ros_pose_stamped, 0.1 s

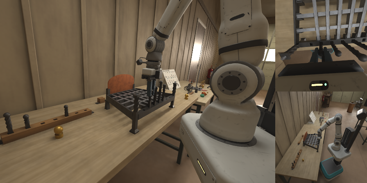R 285 -231 162, -1 1 -100, -57 -82 0, 18. Base. Camera 339 382 329, 2 -97 -26, -100 -4 7
pose: {position: {x: 0.2853, y: -0.2309, z: 0.1625}, orientation: {x: -0.953, y: 0.301, z: 0.005, w: 0.002}}
gripper: {position: 0.0176}
base: {forward: 0.0000, left: 0.0000, turn_left: 0.000}

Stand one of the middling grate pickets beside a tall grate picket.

pose: {position: {x: 0.2853, y: -0.2309, z: 0.1563}, orientation: {x: -0.953, y: 0.301, z: 0.004, w: 0.002}}
gripper: {position: 0.0000}
